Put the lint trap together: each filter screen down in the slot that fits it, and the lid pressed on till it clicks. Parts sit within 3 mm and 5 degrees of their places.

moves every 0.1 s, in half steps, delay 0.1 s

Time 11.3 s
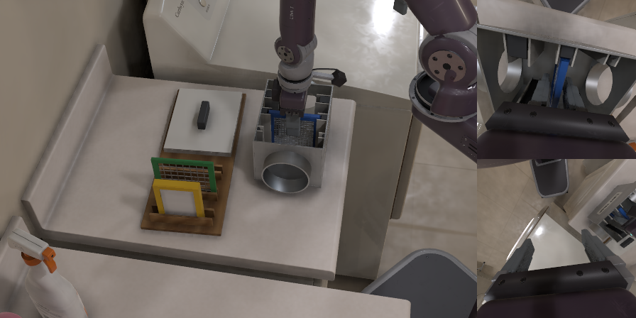C550 R583710528501600500421501439094e632605519 L519768497500600500480500402030e529641491

L504498500501500502505
hold
L502480499
L502450499
L499424498
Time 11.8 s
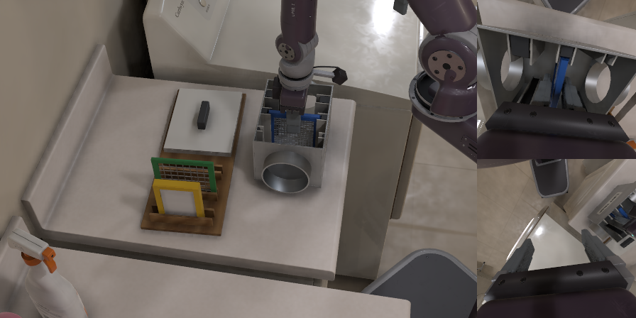C550 R583710528501600500421501439094e632605519 L519765497499600500480500402025e530640491

L493406494
L472420482499498498510
L438456467
L413486454
L405502451500498500500
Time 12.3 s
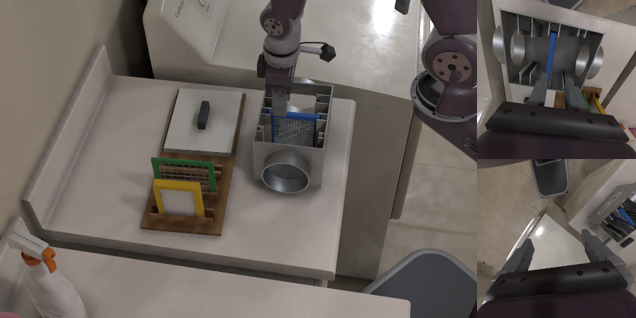C550 R583710528500600500421500439094e632605519 L509747492499600501481500402035e535625481

L404506449500496500500
L407506450
L407506450499498503500
L409508449499498503500
L409508449499496503500
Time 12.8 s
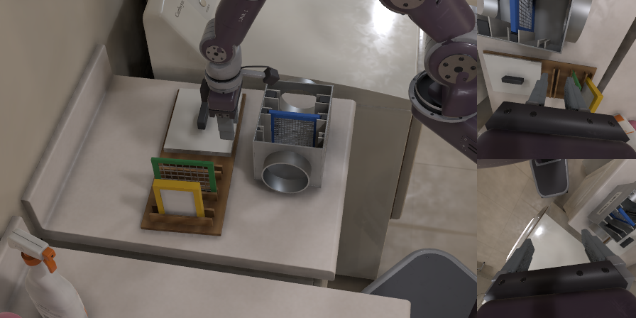C550 R583710528501600500421500439094e633605519 L482749478500600501483501401035e522633471

L409508451
L422506459499498503500
L443504467
L467502480
L487500491
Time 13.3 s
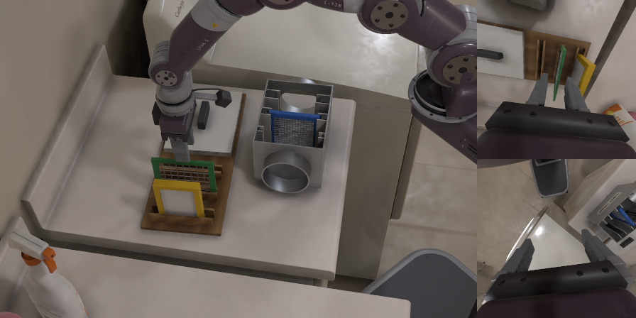C550 R583710528501600500421501439094e633605519 L462751467500600501485501401035e513644463

hold
hold
hold
hold
hold
L502498499
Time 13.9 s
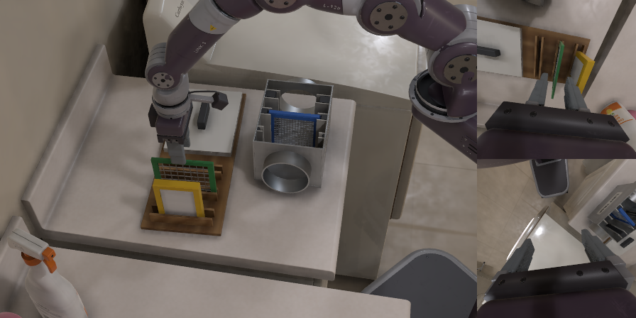C550 R583710528501600500421501439094e633605519 L461751466499600500485500401035e512646463

hold
hold
L503518501500498500500
L504540500499498498500
L504554498499498498500
L502554499
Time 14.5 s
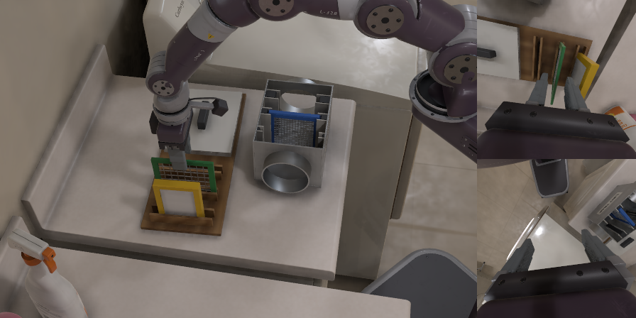C550 R583710528501600500421500439094e633605519 L461758466500600500486500401035e510649463

L502544499
L504530500
L504514500
hold
hold
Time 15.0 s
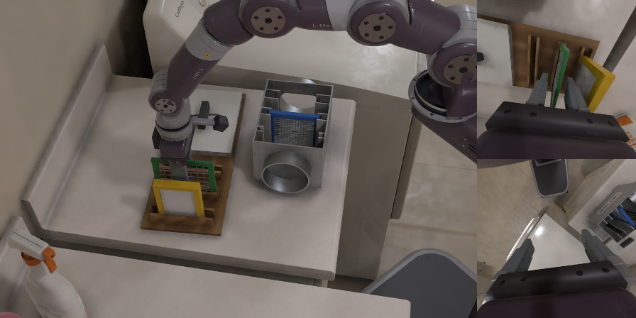C550 R583710528501600500421501439094e633605519 L460767466500600500487500401035e507658463

L504498498501500502465
hold
L502496499500500500500
hold
L503492501
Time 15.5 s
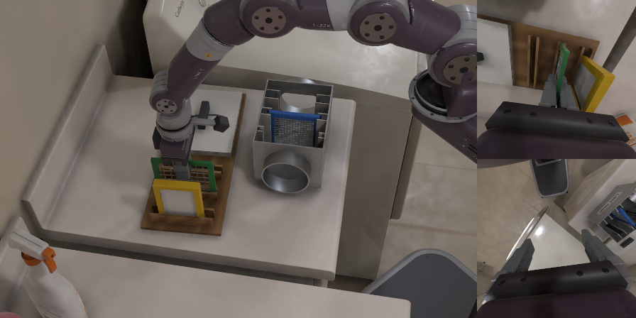C550 R583710528501600500421501439094e633605519 L460767466500600500487500401010e507657463

L504470500
L504442500
L504418500
L504402500
L504394500
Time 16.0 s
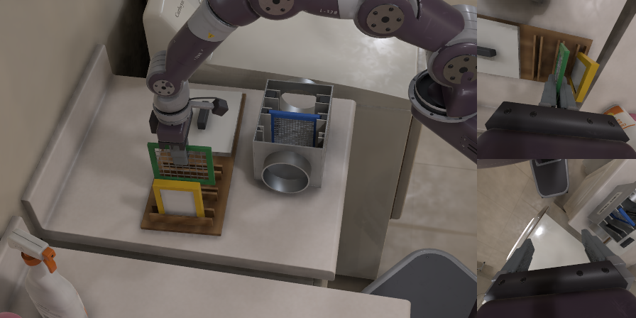C550 R583710528501600500421501439094e633605519 L460753466499600500487500401009e510649463

L509392500
L529400506
L553414515
L580442525499502498500
L597470530
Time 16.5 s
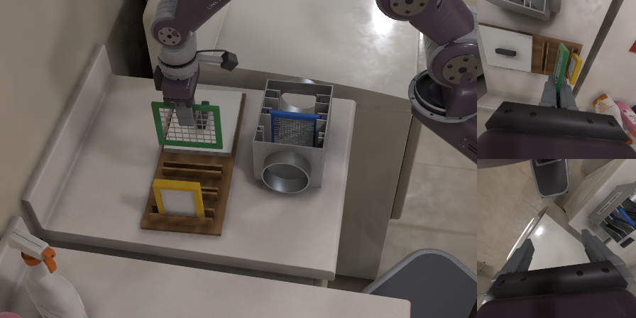C550 R583710528501600500421501439094e633605519 L468727469499600500487500401009e522629463

L605488531501504497500
L607496532501504497500
L607498532501504497500
L607498532
L606498530499502498500
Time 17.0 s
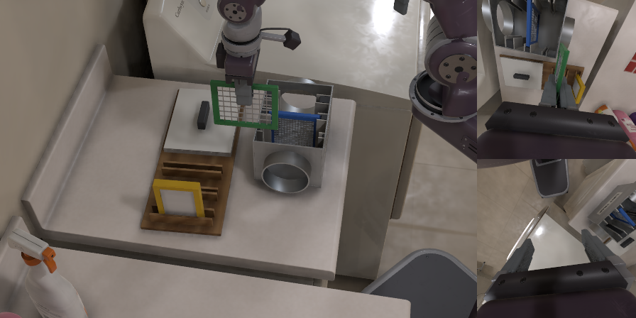C550 R583710528501600500421501439094e632605519 L496725478499600500483500401009e539615467

L599500529499504498500
L576506522
L548512513
L522510505
L507504501
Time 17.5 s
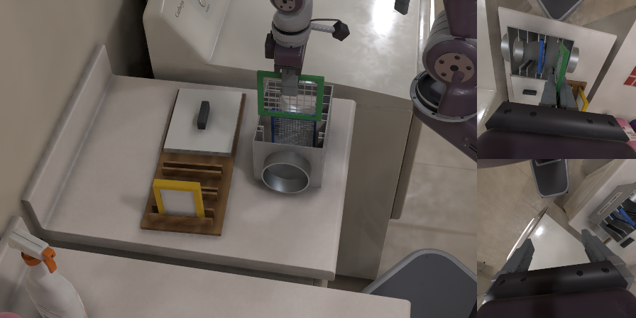C550 R583710528501600500421501439094e632605519 L516727484499600500481500402009e551611470

hold
hold
hold
hold
L504498500
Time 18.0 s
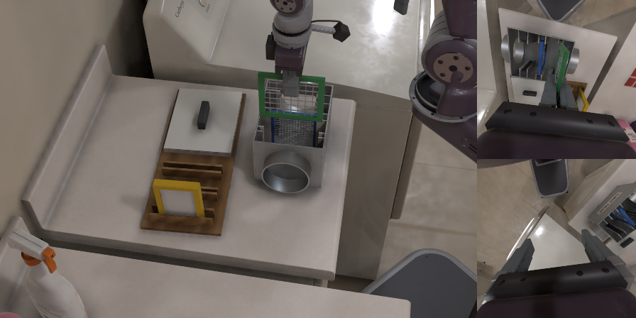C550 R583710528501600500421501439094e632605519 L516728484500600500481500402009e551611470

hold
hold
L503522501
L503544501
L500544500501502502500
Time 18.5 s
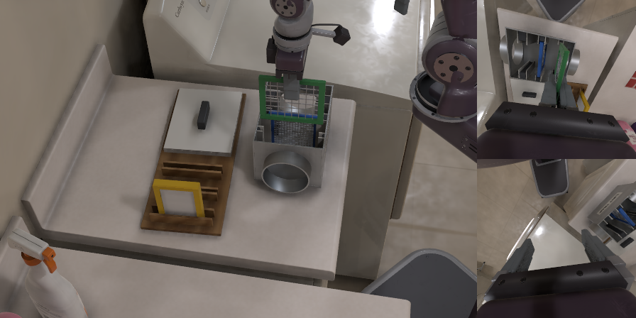C550 R583710527501600500421501439094e632605519 L516731484500600500481500402009e549612471

L502534499
L504528500
L504528500
L504542498
L502560499
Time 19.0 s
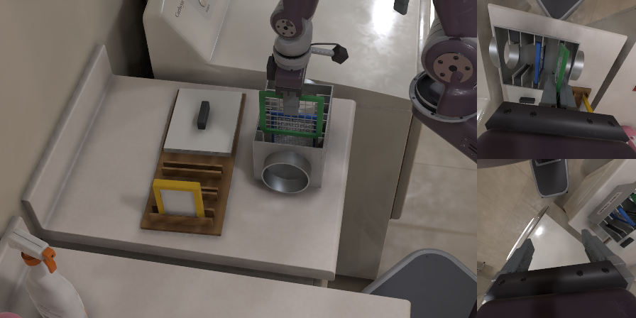C550 R583710528501600500421501439094e633605519 L516742484500600500480500402009e541619474

L501572502
L503578501
L504572498
L504562498
L504542500
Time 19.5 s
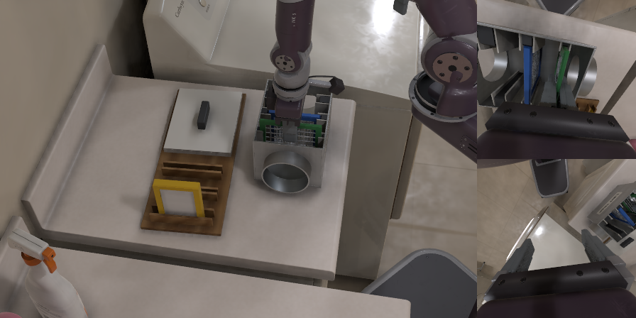C550 R583710528501600500421501439094e633605519 L516763484500600500480500402009e529634479

L504524500
L504510498
hold
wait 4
L500498500
hold
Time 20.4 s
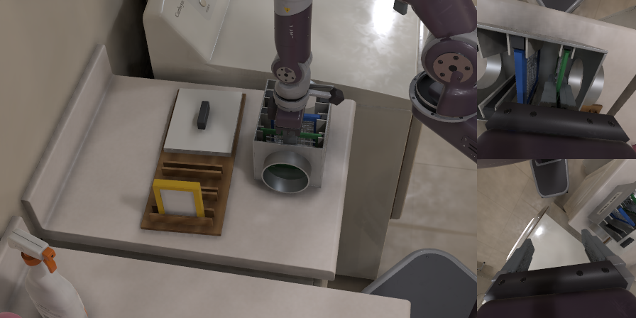C550 R583710528501600500421501439094e632605519 L516768484500600500480500402009e526641481

hold
Re500498500 L502500499500500500515e511504495
L502500499500500500511
hold
hold
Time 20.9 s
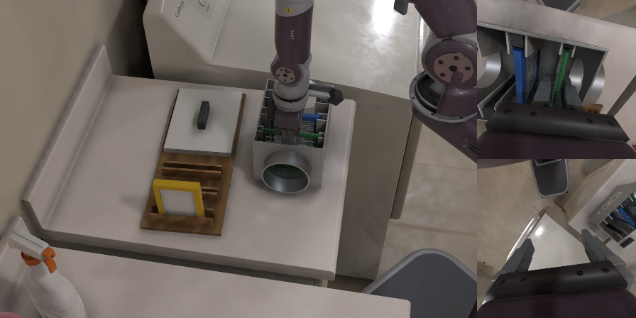C550 R583710528501600500421501439094e632605519 L516768484500600500480500402024e527641480

L504498500
hold
L504492500
L504466498
L502436499
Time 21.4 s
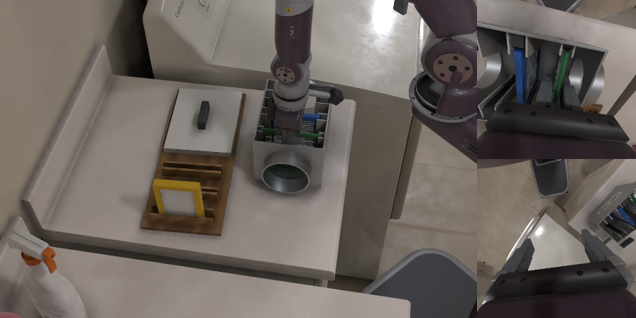C550 R583710528501600500421501439094e632605519 L516767484500600500480500402020e527641480

L494412496
L484408490500500500525
L457436473500498500500
L425472457
L409494449499498498500
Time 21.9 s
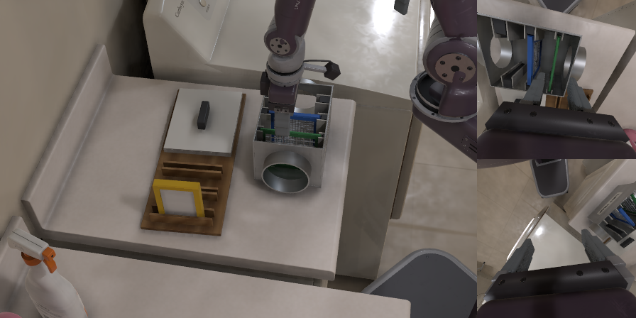C550 R583710528501600500421500439094e632605519 L511748481499600501481500402045e535625473

L405506447499496498500
L404508445
L410506447499498503500
L410506447499496503500
L409506445
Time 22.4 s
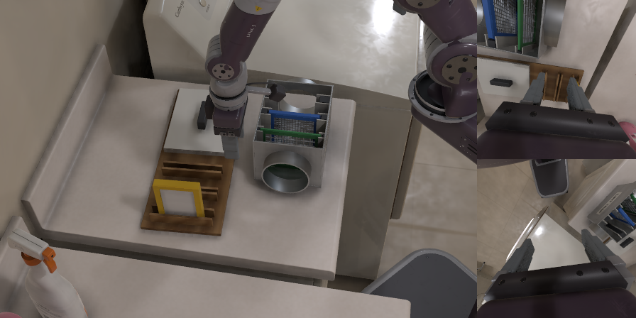C550 R583710528501600500421500439094e632605519 L485749466501600501483501401045e523633463

L407508446499498503500
L414508451499496503500
L433506460
L454502472
L478500486
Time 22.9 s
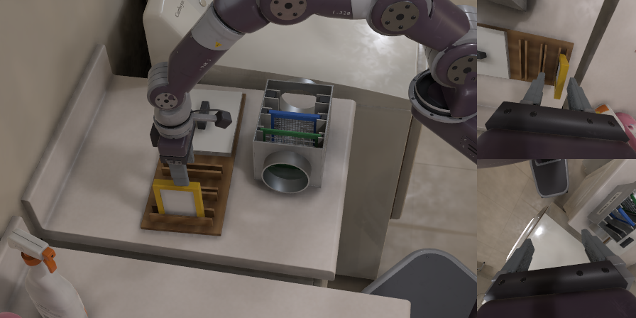C550 R583710527501600500421500439094e633605519 L462751453501600501486501401045e513646455

hold
hold
hold
L502518499
L504540498
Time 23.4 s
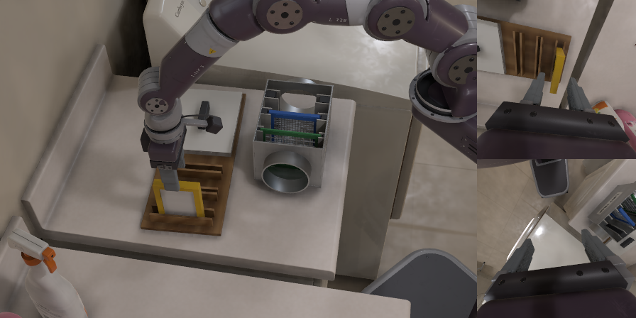C550 R583710528501600500421500439094e633605519 L459751451500600500486500401045e511648454

L504552498499500503500
L504554500
L503540501
L503528501
L503514501
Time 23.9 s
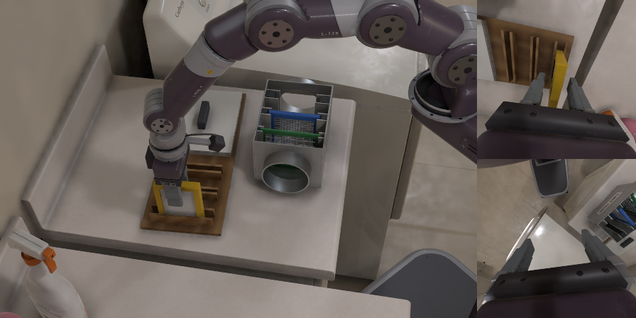C550 R583710528501600500421501439094e633605519 L459765451499600500486500401045e509657454

hold
L504498498
L504496498500500500460
L504496498500500500460
L503498501500500500469
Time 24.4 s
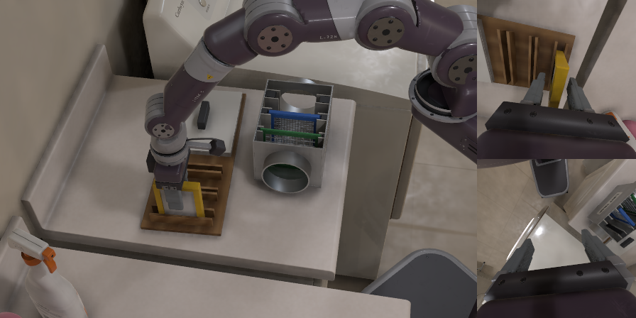C550 R583710528501600500421501439094e633605519 L459767451499600500486500401031e508659454

L503498501
L504494500
L504472498
L502444499
L503422501
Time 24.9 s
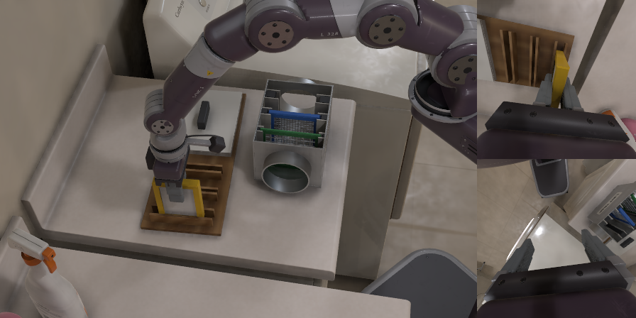C550 R583710528501600500421501439094e633605519 L459763451499600500486500401021e509657454

L504410500
L504402500
L505396502
L514400511
L528410522
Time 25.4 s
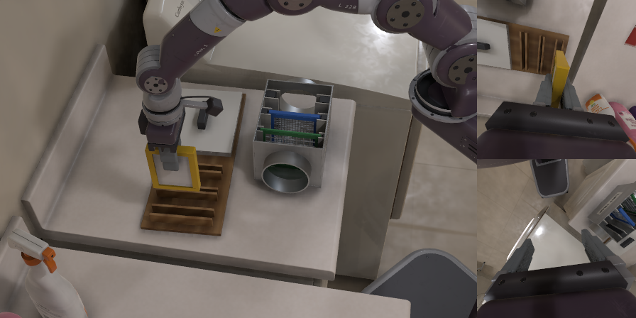C550 R583710528501600500421501439094e633605519 L459737452499600500486500401021e515640454

L550434541
L567456560
L575478567
L578492570501502497500
L580498569501504497500
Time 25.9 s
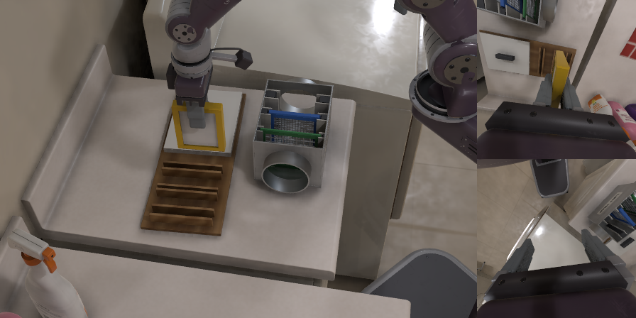C550 R583710528501600500421501439094e632605519 L474725466499600500486499401021e528624461

L579498567
L577498568
L580498569502502499500
L580496569
L580496569501502497500
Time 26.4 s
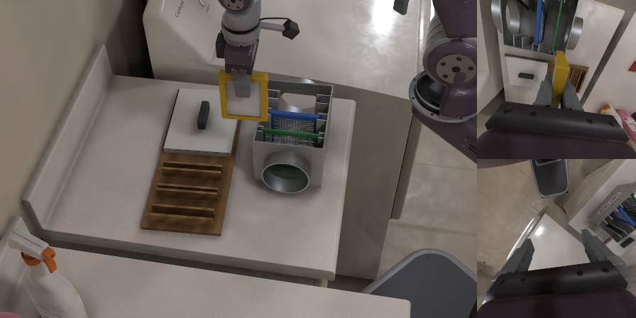C550 R583710528501600500421501439094e632605519 L495725485498600500484500401021e541617470

L578498570499504498500
L577500568
L577498568502502499500
L570500561
L553506544
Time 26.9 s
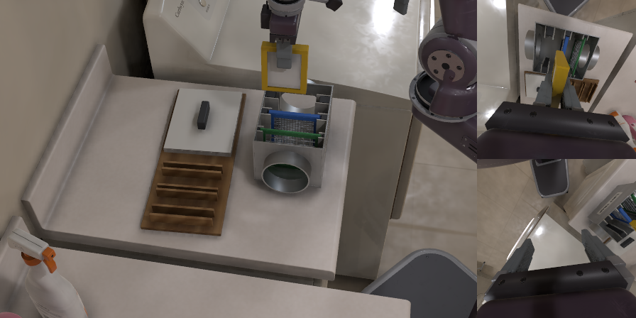C550 R583710528501600500421501439094e632605519 L515725504498600499482499402021e552614478

L533514529
L515510513
L506502504
hold
L504498498
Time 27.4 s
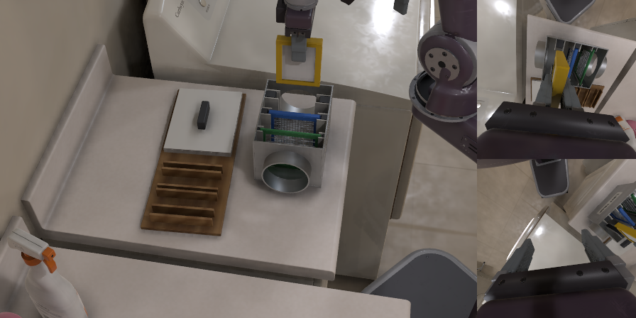C550 R583710528501600500421501439094e632605519 L521727510499600500482500402021e554614482

hold
hold
L502522499500502500500e484510514
L500544500e472522521
L498544501e474524521
L500536500e481522515
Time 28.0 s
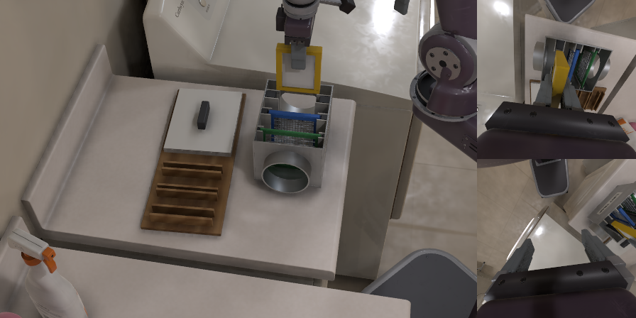C550 R583710528501600500421501439094e632605519 L521733509500600500481500402021e551617485

L502530499e483518512
L504528498e485518511
L505542498e478526519
L504560498
L502574499
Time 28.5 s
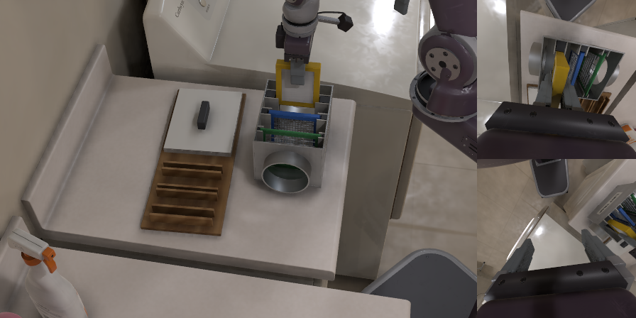C550 R583710528500600500421500439094e632605519 L521745509500600500481500402021e546623489

L502578499
L502574499
L502562499
L504542498
L504524498
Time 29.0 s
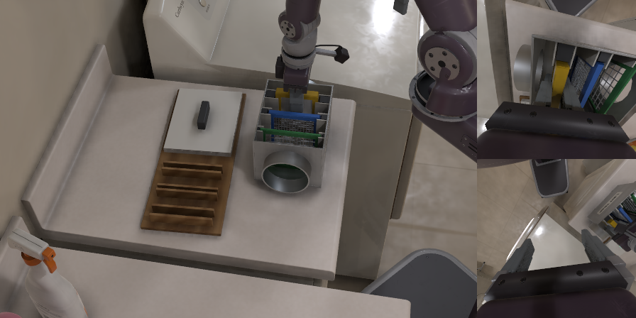C550 R583710528501600500421501439094e632605519 L521765510500600500481500402021e537639497

L502512499
L502502499
hold
hold
L504500498500500500514
L504500498500500500510
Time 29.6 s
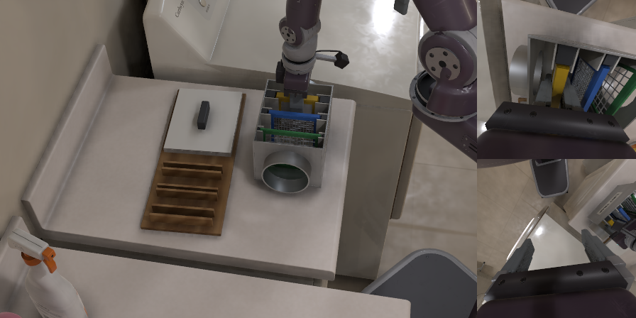C550 R583710528501600500421501439094e632605519 L521767510499600500481500402021e536642498

hold
hold
L502480499
L502452499
L500426500
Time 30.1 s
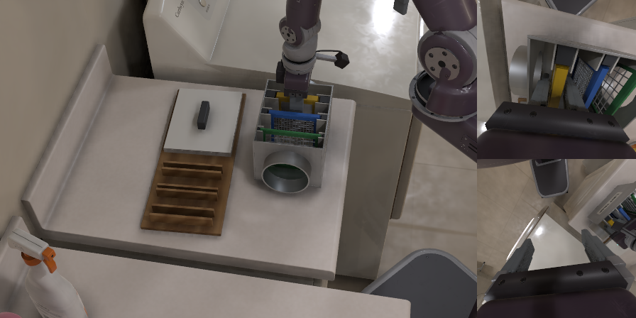C550 R583710528501600500421501439094e632605519 L521766509499600500481500402031e536641498

L494408501
L478418504500506500515
L458450508500516500500
L444478512499526498500
L443494511499532498500
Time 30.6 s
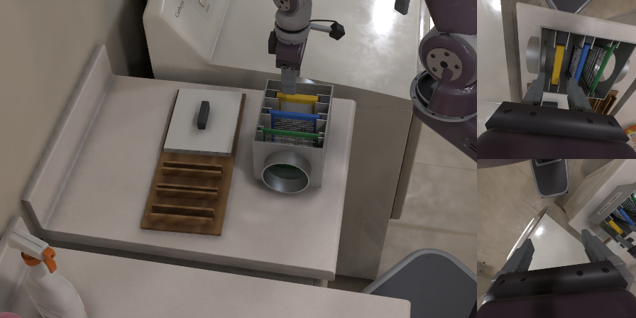C550 R583710527501600500421500439094e632605519 L516747510499600501475501403046e541627491

L445500510500534500500
L448500511501536502500
L450500510501536502500
L451500509500534500500
L451500509500534500500
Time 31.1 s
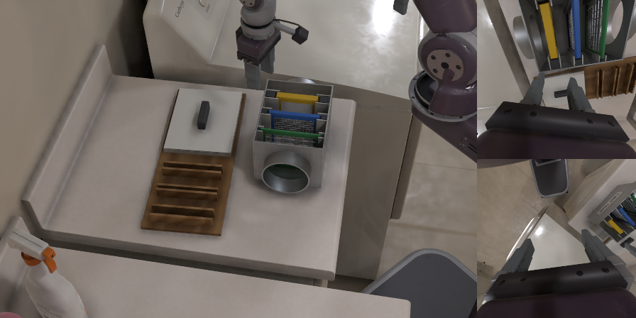C550 R583710528501600500421501439094e632605519 L500747514500600501445501417046e534632491

L448500511501536502500
L448500511501534502500
L450500510501534502500
L451500509501536502500
L451500509501534502500
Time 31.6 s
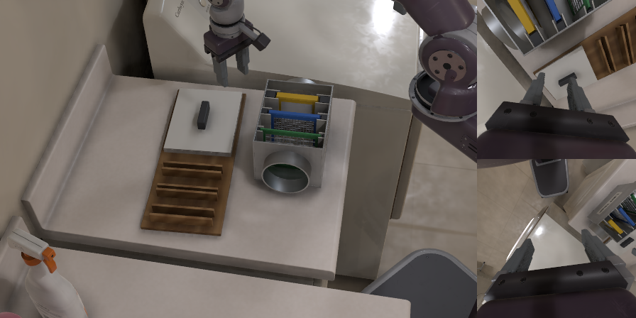C550 R583710528501600500421501439094e632605519 L485747516501600501420501440046e526639491

L450504510501534502500
L453514508501534502500
L459524508501534502500
L468536508501536502500
L480544505501534502500
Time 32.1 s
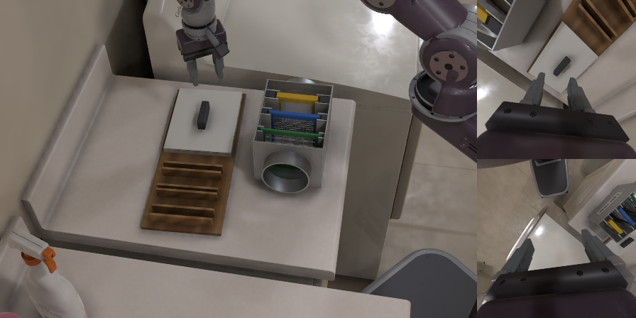C550 R583710528501600500421500439094e632605519 L471751519501600501405501470046e519650492

L492550502501534502500
L498550501501534502500
L503548501501532502500
L504542500501528502500
L503530501501522502500
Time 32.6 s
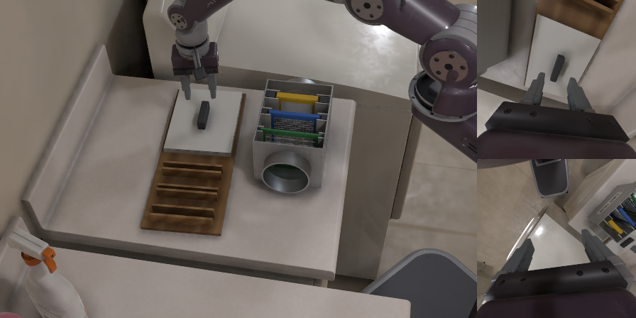C550 R583710528501600500421501439094e632605519 L468765519501600500400501503046e515664494

L502516499500512500500
L504506498500504500500
hold
hold
hold
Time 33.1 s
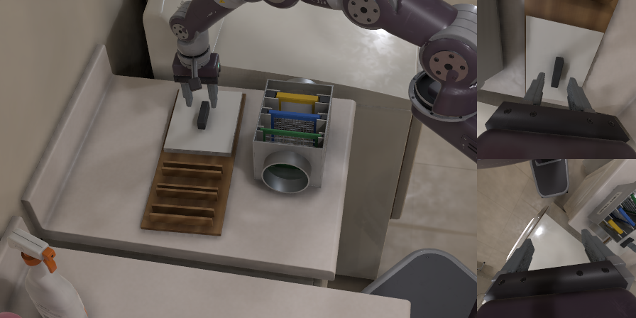C550 R583710528501600500421501439094e632605519 L468770519501600500401501514046e515668494

hold
L501524497499500503500
L498550496
L501554497501500502500
L502542499
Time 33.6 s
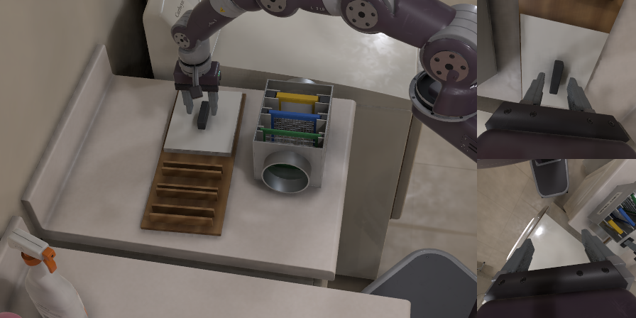C550 R583710528501600500421501439094e632605519 L467777519501600500401501514046e514673495

L504522500
L504504500
hold
L504498498500500500460
L502498499500500500460
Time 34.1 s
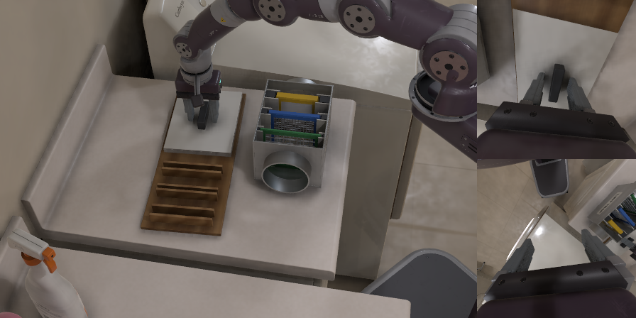C550 R583710528501600500421501439094e632605519 L467781519500600500401500514046e514678495

L502498499500500500460
L502498499500500500482
L504494500
L504470500
L502442499
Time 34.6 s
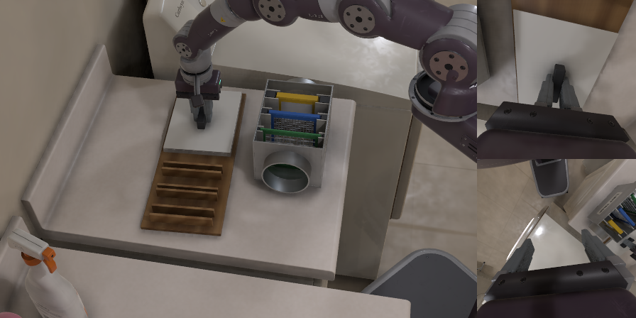C550 R583710528501600500421501439094e632605519 L468781519500600500401500514017e514678495

L502418499
L504402500
L504392500
L507394497
L527408488
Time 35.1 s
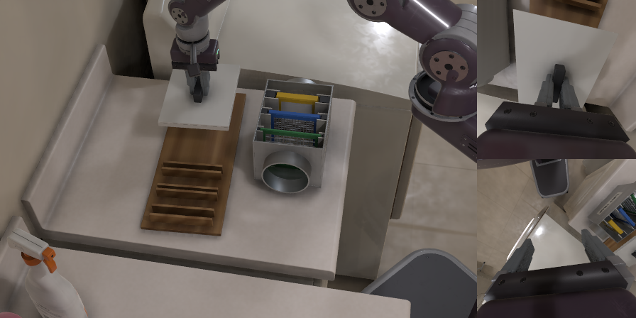C550 R583710528501600500421501439094e632605519 L467757519500600500401500514017e516659493

L554426478
L577452467500502500500
L594480459499504498500
L601494456499504498500
L600496454497504499500
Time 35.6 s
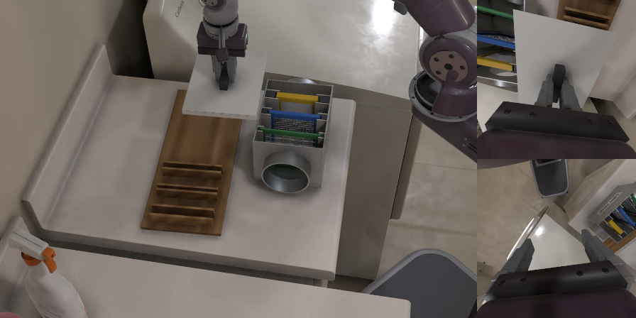C550 R583710528501600500421501439094e632605519 L486744511499600501401499516017e527637488

L598496455
L599498457499504498500
L597498458
L589500459499502498500
L565512470499502498500
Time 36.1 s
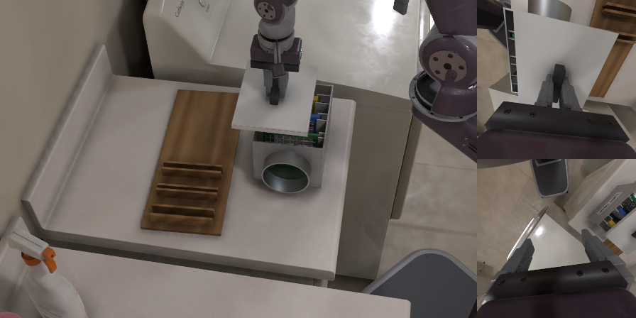C550 R583710528501600500421501439094e632605519 L512744499499600500402499519017e539625483

L535522484
L515516493
hold
hold
L504498500
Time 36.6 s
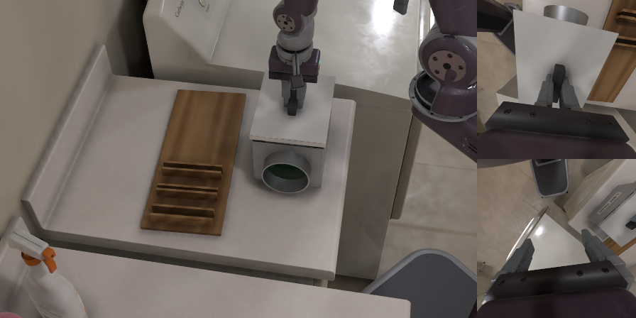C550 R583710528501600500421501439094e632605519 L518748496500600500402500519017e541625483

hold
L504502500
L503508503498500501500
L503512503
L503512501
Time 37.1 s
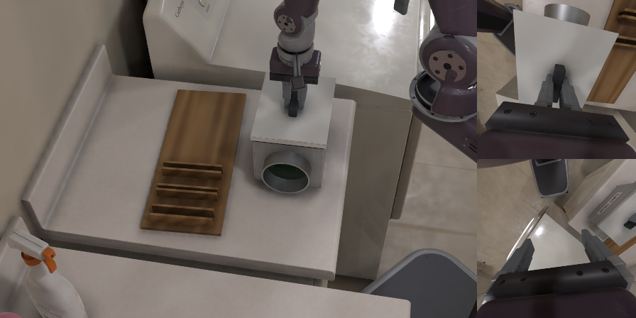C550 R583710528501600500421501439094e632605519 L519750497500600499402500519017e540627484

L502512499
L504512498
L504512498
L502512499
L504514498
